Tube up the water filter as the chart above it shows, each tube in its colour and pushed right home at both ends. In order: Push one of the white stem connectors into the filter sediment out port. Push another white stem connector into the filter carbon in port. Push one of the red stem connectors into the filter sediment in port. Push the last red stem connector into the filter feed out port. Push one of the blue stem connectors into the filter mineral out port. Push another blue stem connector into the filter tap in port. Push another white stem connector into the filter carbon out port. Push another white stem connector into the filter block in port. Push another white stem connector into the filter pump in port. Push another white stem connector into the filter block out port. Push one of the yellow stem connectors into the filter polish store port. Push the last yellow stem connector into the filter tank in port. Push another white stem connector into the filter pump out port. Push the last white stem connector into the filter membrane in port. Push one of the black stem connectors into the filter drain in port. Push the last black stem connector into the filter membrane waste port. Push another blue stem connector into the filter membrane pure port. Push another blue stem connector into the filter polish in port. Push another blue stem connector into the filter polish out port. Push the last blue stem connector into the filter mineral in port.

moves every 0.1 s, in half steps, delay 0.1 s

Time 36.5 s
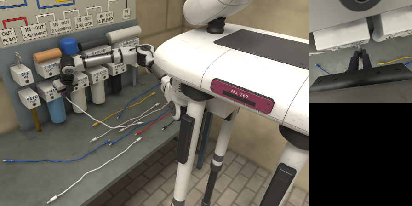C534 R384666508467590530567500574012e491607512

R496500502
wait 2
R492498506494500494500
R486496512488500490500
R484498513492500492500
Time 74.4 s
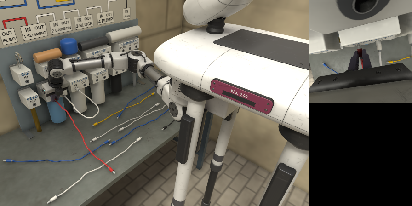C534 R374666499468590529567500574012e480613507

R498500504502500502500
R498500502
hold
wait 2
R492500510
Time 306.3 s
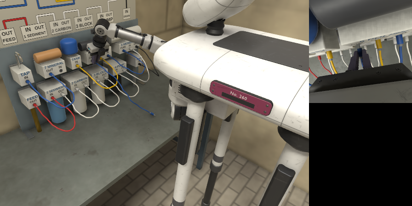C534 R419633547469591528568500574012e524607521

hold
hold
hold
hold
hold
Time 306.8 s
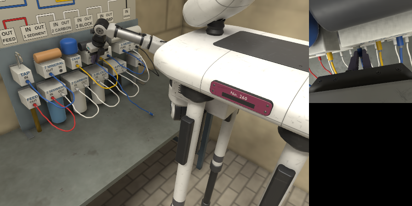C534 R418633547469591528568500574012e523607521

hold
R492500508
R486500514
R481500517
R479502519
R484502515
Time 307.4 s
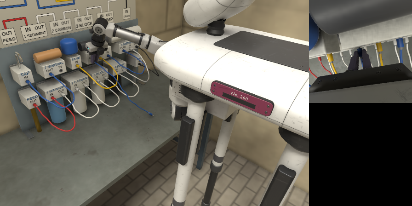C534 R417633548470591527568500574012e519607521

R486502514
R492502508
R498502502
hold
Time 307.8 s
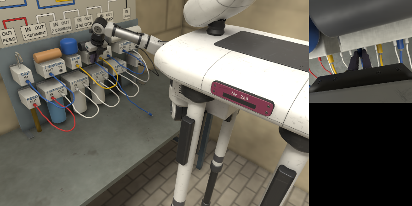C534 R417633548470591527567500574012e520607521

R498500502
hold
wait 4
R498500502500500500516
hold
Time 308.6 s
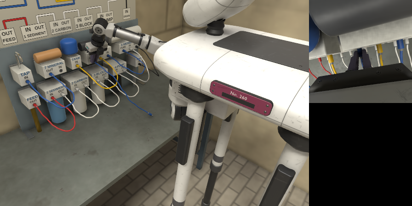C534 R417633548469591528568500574012e521608521

hold
R498502500502500502500
hold
hold
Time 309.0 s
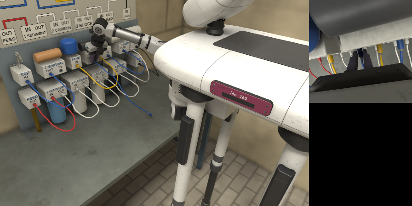C534 R416633548469591528567500574023e521608521

hold
hold
R504492496e506488498
R512482490
R529468481498504500500
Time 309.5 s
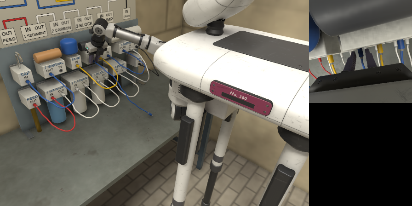C534 R417633548468590529568500574028e522606521

R547464469496514498500
R575486464494534494500e548474495
R599516463490554490500
R613534464484568490500
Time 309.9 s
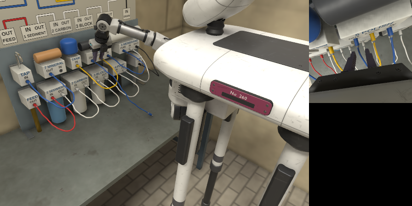C534 R429628542476592531579500561028e532602520

R615542464482572491500e566498496
R615548466482572493500e572502494
R615550468482574495500e581484485
R615556470480576499500e587488479
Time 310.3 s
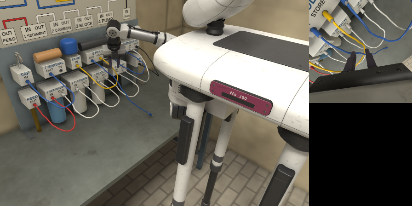C534 R451636535493596528598501521028e542602519

R613560474480576501500e589506479
R609568481480576503500e591532481
R602576489480578505500e593540477
R596584499482578509500
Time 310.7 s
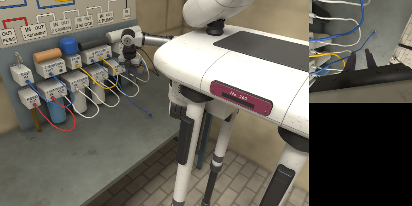C534 R474649530504599515594501466028e561603515

R590590507484576511500
R582596513486574514500
R573602518490572514500e577564456
R563606520492568514500e569574454
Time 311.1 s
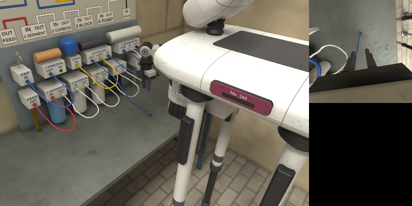C534 R493668531500600501561501421028e581616508

R551606520494562514500
R528602515496548510500
R504592508500532506500
R488566502502516504500
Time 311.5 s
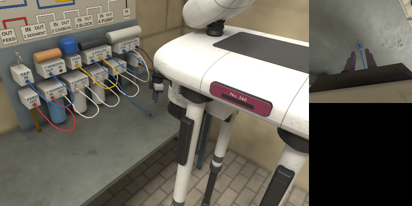C534 R504690535490599497521500402028e592632500

R486540500500506502500
R490518500
hold
hold
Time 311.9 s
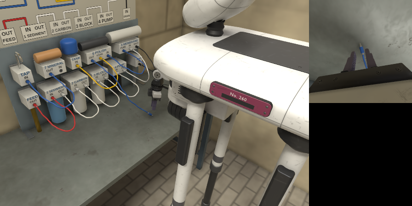C534 R501700535488599498514500401028e591638500

hold
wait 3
R502506498500496508500e512508484
R502518498497490518500
R496532498497488524500
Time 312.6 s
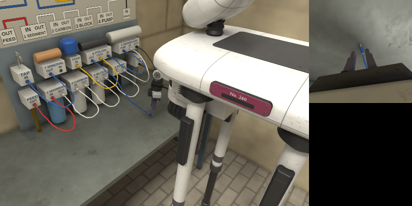C534 R501700535486599498515500401028e592639499

R486544496495488524500
R478540493498492516500
R476534493e492520502
R482520495
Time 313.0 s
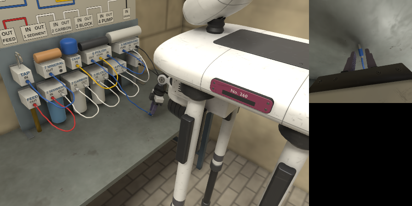C534 R498709534471596494523500403028e594649494

R490510498500500500500
R496504500
hold
R500500500
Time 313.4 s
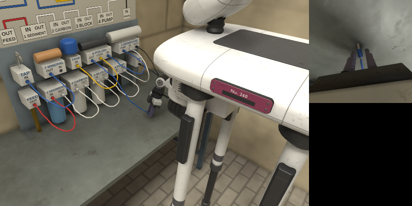C534 R496711534471596494523501403028e593649494

hold
hold
hold
hold
R500500500500500500472
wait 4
